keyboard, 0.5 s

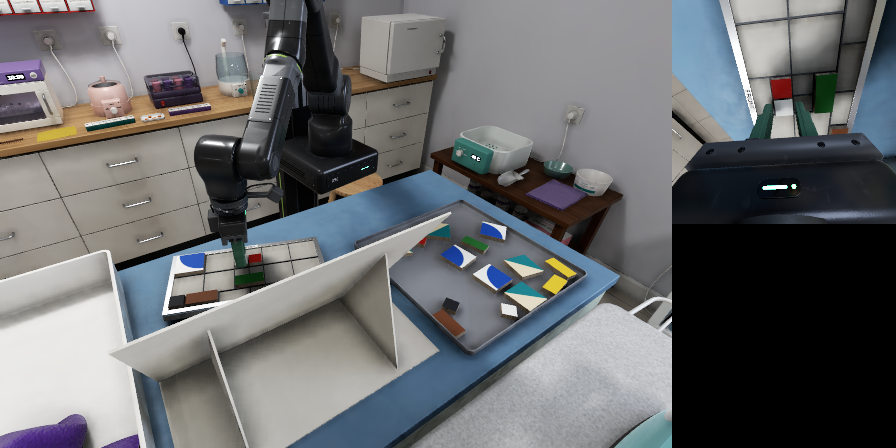R -198 499 579, 0 100 0, 23 0 -97, 31. Base. Camera 541, 0 58 81, 100 -1 0

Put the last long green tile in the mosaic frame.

> d79 r17 w11 q6 z36
